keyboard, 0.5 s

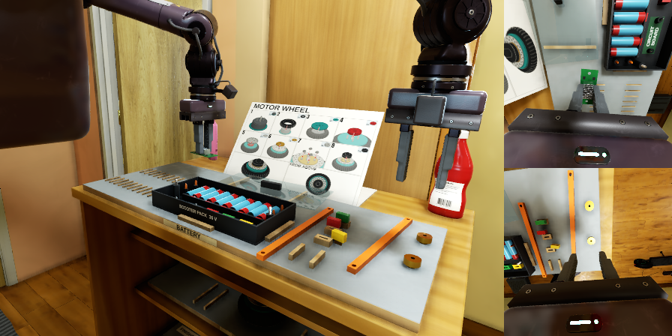R 248 123 436, 0 100 0, 81 0 -59, 40. L -118 167 791, 0 100 0, -66 0 -75, 16. Base. Camera 280, 1 26 96, 100 -3 0

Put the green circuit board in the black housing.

L> a9 f1 s121 q4 x16
